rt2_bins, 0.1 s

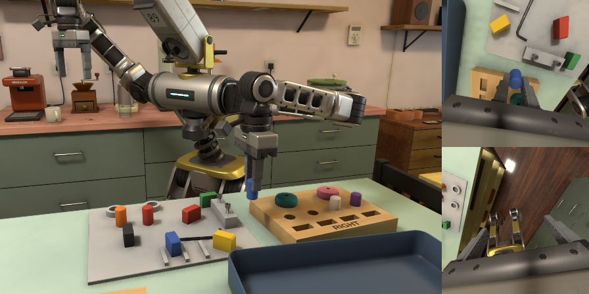R 358 -186 323, 0 0 -100, 0 -100 0, 110. L 346 406 118, 0 0 -100, -55 -83 0, 23. Base. Camera 1003 766 408, -80 -54 -27, -56 83 1

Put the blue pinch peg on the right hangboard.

0 128 128 128 128 128 128 0 115 142 128 128 128 128 255 128 128 128
